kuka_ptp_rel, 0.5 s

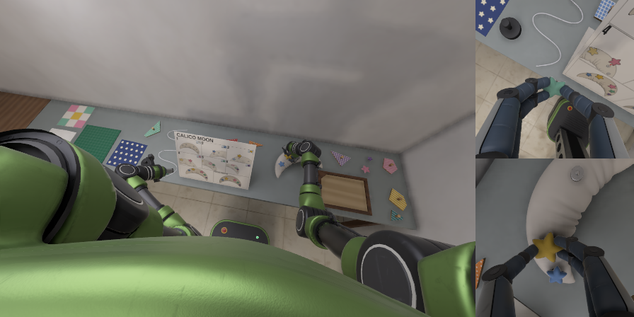R joints 3 11 69 35 -53 109, 597 -206 70, 13 -9 -99, -63 -77 -1, 25, tips 0 -34 145, 12 8 147, -12 10 147. L joints 60 -15 113 45 -104 56, 328 436 172, 32 15 -93, 42 -91 0, 14, tips 0 16 145, 12 -15 146, -12 -15 146. Torso joints 761. Base. Head 11 64. Camera 93 13 985, 43 8 -90, 19 -98 0

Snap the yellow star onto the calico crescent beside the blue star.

R: PTP_REL {A1 0.03, A2 0.84, A3 -2.89, A4 0.94, A5 1.60, A6 -1.52}
R: GRIP(12.7)
L: PTP_REL {A1 -0.24, A2 0.08, A3 -0.04, A4 -0.05, A5 0.12, A6 0.21}
L: GRIP(0.0)
